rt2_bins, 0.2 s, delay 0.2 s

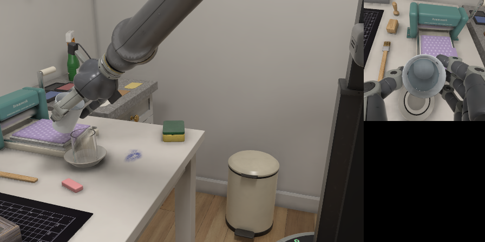R 292 -767 144, -10 -75 -65, -99 7 8, 61, tips 0 -44 176, 30 29 178, 0 40 178, -30 28 178. Camera 1012 -217 448, -88 -30 -37, -33 95 0

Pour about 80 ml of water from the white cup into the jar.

0 129 129 124 107 134 127 178 128 128 128 128 128 128 128 128 128 128 128 128
